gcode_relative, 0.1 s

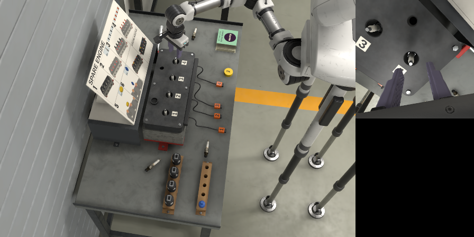R 724 -105 220, 1 2 -100, 81 -58 0, 37. Base. Camera 531 1017 1681, 8 -48 -87, -99 -16 0

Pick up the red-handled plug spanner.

G91 G1 X5.0 Y-8.4 Z-2.1 A0.8 B0.3 C-6.3 S41.7
